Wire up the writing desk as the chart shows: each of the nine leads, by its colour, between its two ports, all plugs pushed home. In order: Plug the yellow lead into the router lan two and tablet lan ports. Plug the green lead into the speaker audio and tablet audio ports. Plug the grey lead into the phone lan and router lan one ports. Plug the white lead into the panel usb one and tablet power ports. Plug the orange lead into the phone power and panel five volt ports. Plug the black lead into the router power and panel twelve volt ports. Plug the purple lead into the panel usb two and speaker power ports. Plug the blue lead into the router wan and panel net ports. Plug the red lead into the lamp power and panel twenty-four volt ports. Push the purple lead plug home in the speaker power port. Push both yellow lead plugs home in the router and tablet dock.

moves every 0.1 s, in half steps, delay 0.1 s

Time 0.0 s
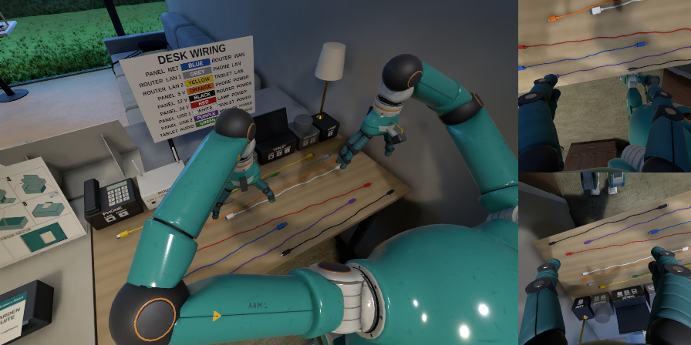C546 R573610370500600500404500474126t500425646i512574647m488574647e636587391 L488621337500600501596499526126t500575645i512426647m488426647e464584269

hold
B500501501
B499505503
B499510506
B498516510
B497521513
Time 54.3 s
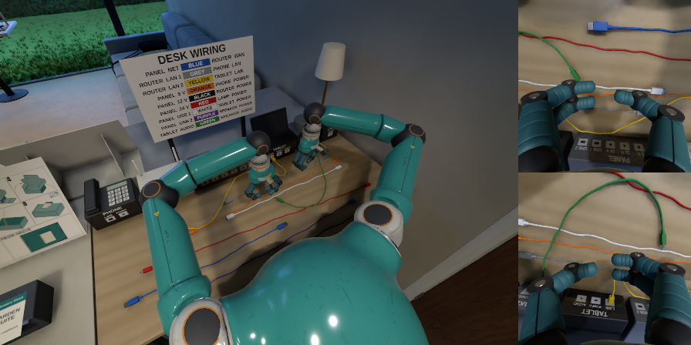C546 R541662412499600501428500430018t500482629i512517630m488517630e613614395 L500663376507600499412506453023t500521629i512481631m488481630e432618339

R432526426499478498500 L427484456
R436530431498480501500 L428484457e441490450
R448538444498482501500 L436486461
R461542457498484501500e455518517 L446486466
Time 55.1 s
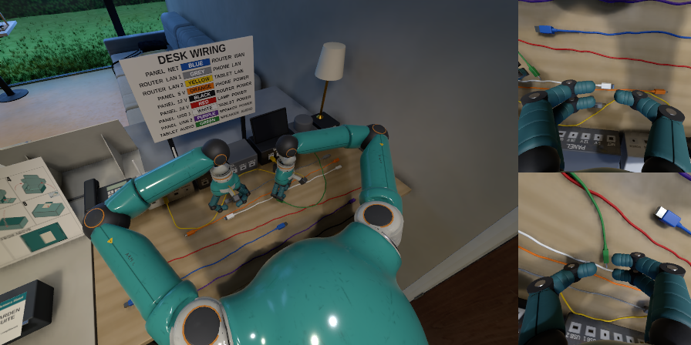C546 R520675389500600500448500415019t500481629i512517630m488517630e593622404 L474657361507600499412505452023t500521629i512481631m488481630e410616320

hold
hold
hold
R497520502
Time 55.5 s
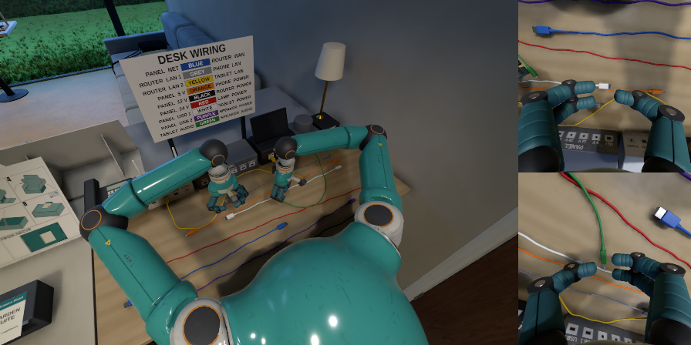C546 R520676389500600501448500415019t500481629i512517630m488517630e592622405 L474657360507600498412505452023t500521629i512481631m488481630e409616320

R497538505
R497548505
R498548504
R498540501
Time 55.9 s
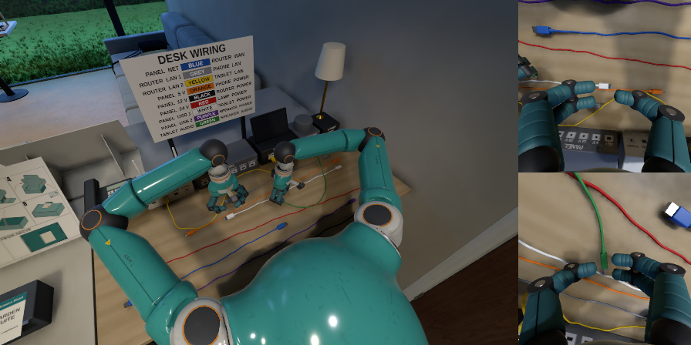C546 R519682389500600500448500415019t500481629i512517630m488517630e592626405 L474657360507600498412505452023t500521629i512481631m488481630e409616320

R499528498498500501500
hold
R500504500
hold
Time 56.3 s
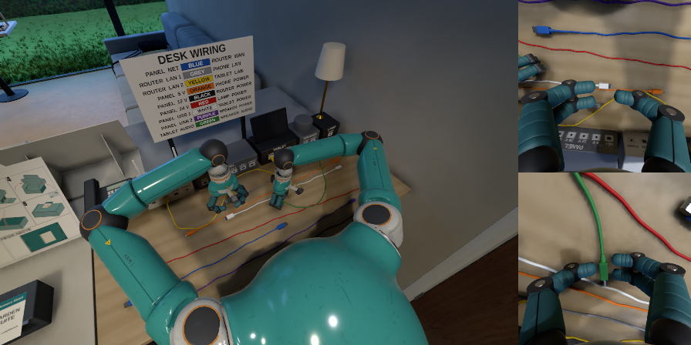C546 R519688390500600500448500415019t500481629i512517630m488517630e592629405 L474657360507600498412505452023t500521629i512481631m488481630e409616320

hold
R500500500t500505500i500495500m500495500
hold
hold
Rt500503500i500495500m500495500
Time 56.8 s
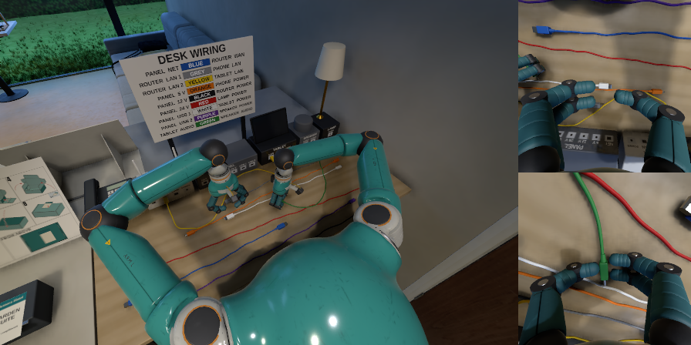C546 R519688390500600500448500415011t500485629i512513630m488513630e592629405 L474657360507600498412505452023t500521629i512481631m488481630e409616320

R500498500t500503500i500495500m500495500
Rt500498500m500500501
Rt500505496i500496497m500496497
R500498500t500512492i500492494m500491494
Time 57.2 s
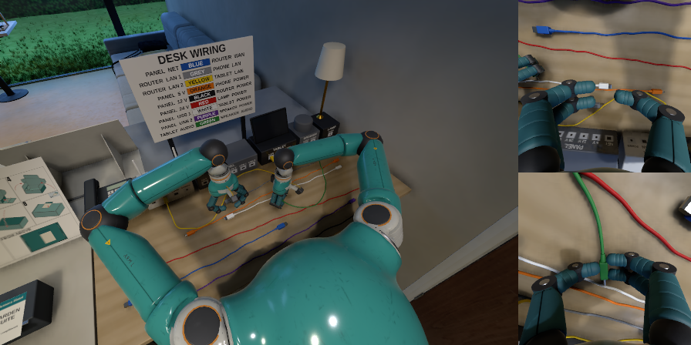C546 R519688390500600500448500415008t500485630i512510631m488511631e592629405 L474657360507600498412505452023t500521629i512481631m488481630e409616320

R500484500t500514492i500492494m500490494
R500470500t500510494m500492496
R501462502t500511494i500490495m500491496
R500464500
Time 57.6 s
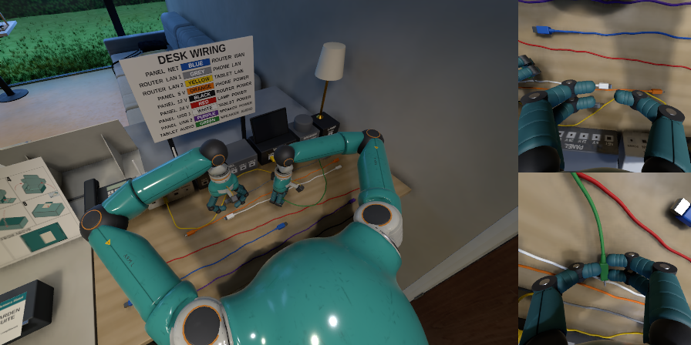C546 R519684390500600500448500415006t500487628i512510630m488510630e592627405 L474657360507600498412505452023t500521629i512481631m488481630e409616320

R500476500
hold
hold
hold
R502486509500502500500
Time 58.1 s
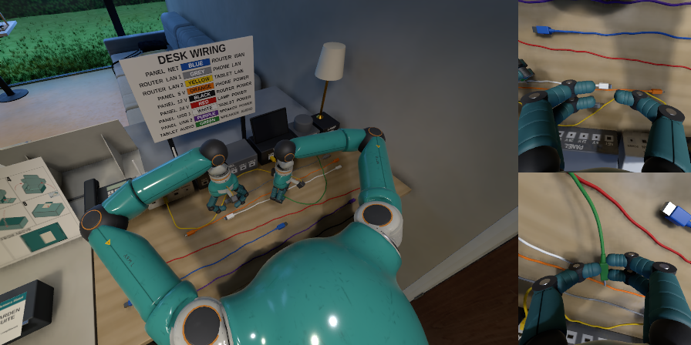C546 R519680389500600500448500415006t500487629i512510630m488510630e592625405 L474657360507600498412505452023t500521629i512481631m488481630e409616320

R506470518500506500500e509478495
R512452529500512500500
R516444540500516500500
R524454560502520499500
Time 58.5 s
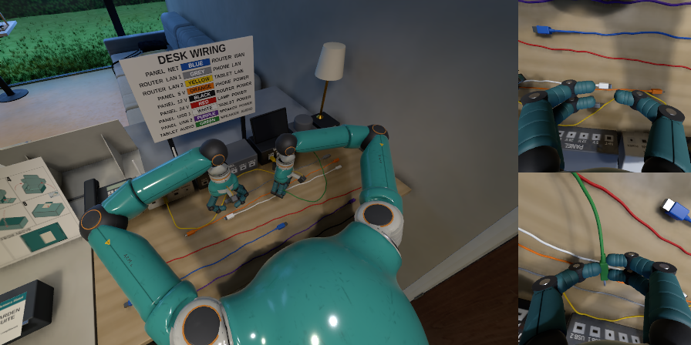C546 R520674393500600500444500417006t500487629i512510630m488510630e594621404 L474657360507600498412505452023t500521629i512481631m488481630e409616320

R532470577500522497500
R538486587499522498500
R539498589500522500500
R539502589502522499500
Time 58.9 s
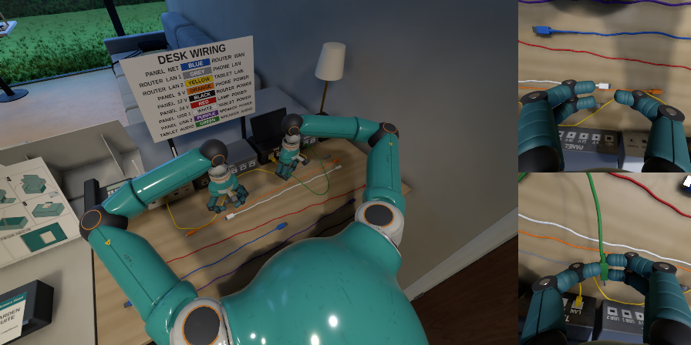C546 R527666409500600499432500427006t500487629i512510630m488510630e600619402 L474657360507600498412505452023t500521629i512481631m488481630e409616320

R539500592502522499500t500512493i500489494m500490494
R538502590500522500500e509496495 L498500501
R535508590502522499500
R522528580502522499500t500514491i500488492m500488493
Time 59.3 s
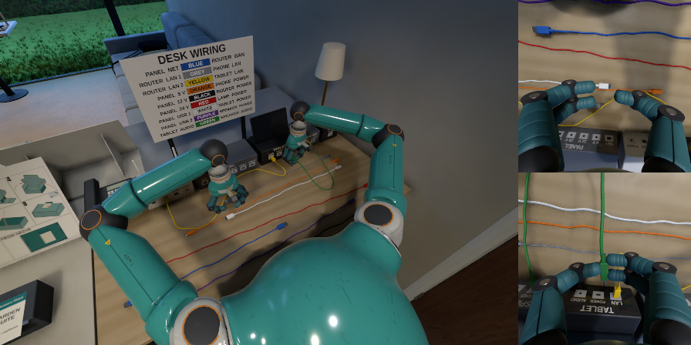C546 R535667428500600498420499439005t500487629i512510630m488510630e603619401 L474657360507600498412505452023t500521629i512481631m488481630e409616320

R506550566502520499500t500515490i500486491m500487492
R494558548503514500500t500516489m500486492
R488554533503508500500
R487538523
